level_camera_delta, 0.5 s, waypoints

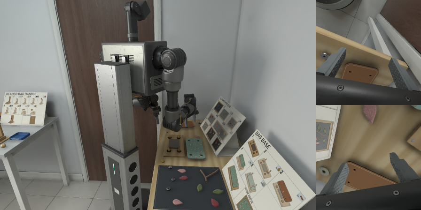R 236 625 1297, 10 98 15, -77 17 -62, 81. L -22 639 1393, 13 98 15, -17 -12 98, 84. Base. Camera 714, -1 34 94, 100 2 0

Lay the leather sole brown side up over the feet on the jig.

R530510570486441497518 L555505520491513505523 B500500500
